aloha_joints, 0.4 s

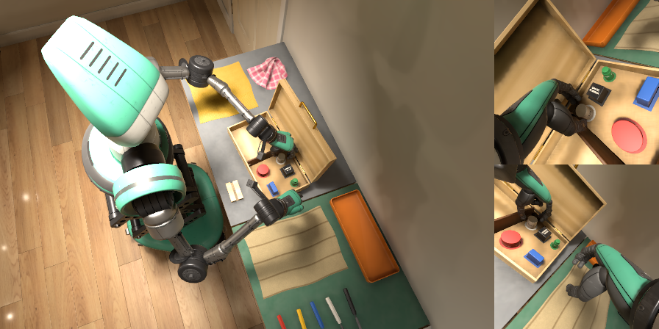R joints 9 37 18 128 49 -94 -1, 438 -323 148, 0 1 -100, 97 25 1, 44, tips 14 18 124, 24 77 125, 7 77 125, -10 40 66, -21 39 60. L joints 71 11 -77 89 35 -72 53, 522 -115 73, 0 -1 -100, -92 40 -1, 40, tips 14 -19 125, 24 -74 126, 6 -74 125, -10 -41 66, -22 -39 59. Torso joints 232. Base. Camera 210 -546 1230, 13 35 -93, 94 -34 0
[1.246, 0.195, -1.346, 1.560, 0.605, -1.263, 0.929, 0.42, 0.014, -0.019, 0.125, 0.024, -0.074, 0.126, 0.006, -0.074, 0.125, -0.010, -0.041, 0.066, -0.022, -0.039, 0.059, 0.159, 0.638, 0.321, 2.241, 0.857, -1.641, -0.014, 0.46, 0.014, 0.018, 0.124, 0.024, 0.077, 0.125, 0.007, 0.077, 0.125, -0.010, 0.040, 0.066, -0.021, 0.039, 0.060, 0.232, 0.000, 0.000, 0.000]

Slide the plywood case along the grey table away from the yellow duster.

[1.184, 0.394, -1.338, 1.810, 0.542, -1.352, 1.062, 0.45, 0.015, -0.018, 0.125, 0.024, -0.076, 0.126, 0.007, -0.077, 0.125, -0.010, -0.041, 0.066, -0.021, -0.039, 0.059, 0.253, 0.625, 0.142, 2.256, 0.749, -1.647, 0.120, 0.46, 0.015, 0.018, 0.124, 0.024, 0.077, 0.125, 0.007, 0.077, 0.125, -0.010, 0.040, 0.066, -0.021, 0.039, 0.059, 0.231, 0.000, 0.000, -0.001]
